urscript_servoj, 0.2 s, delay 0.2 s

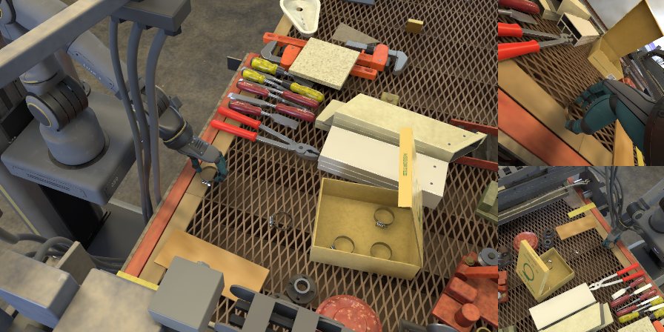R joints 12 -9 9 138 13 14 -15, 421 1 30, 1 0 -100, 100 0 1, 35, tips 13 15 105, 18 63 105, 3 63 105. Torso joints 502. Camera 713 -517 846, -21 56 -80, 94 35 0
servoj([0.2051, -0.1616, 0.1496, 2.4162, 0.2330, 0.2396, -0.2588])
rq_move(143)
set_thumb([0.013, 0.015, 0.105])
set_index([0.018, 0.063, 0.105])
set_middle([0.003, 0.063, 0.105])
set_torso([0.502])

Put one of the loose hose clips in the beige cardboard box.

servoj([0.2610, -0.1246, 0.2167, 2.1307, 0.1107, 0.4671, -0.1193])
rq_move(189)
set_thumb([0.013, 0.023, 0.104])
set_index([0.018, 0.058, 0.104])
set_middle([0.003, 0.060, 0.104])
